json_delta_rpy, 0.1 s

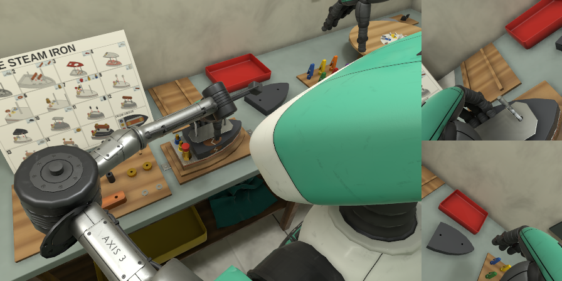R 381 -416 303, 0 0 -100, 98 -20 0, 96, tips 15 -12 123, 21 106 124, 4 106 125, -13 107 122, -28 104 102. L 509 -98 84, -2 -8 -100, -98 20 0, 47, tips 15 -16 124, 21 -78 125, 4 -78 125, -12 -78 122, -28 -76 109. Base. Camera 73 240 655, 53 -40 -75, -63 -78 -2

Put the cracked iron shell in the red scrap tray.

{"left": {"position": {"x": 0.1, "y": -0.1, "z": 4.5}, "grip": 0.34}}
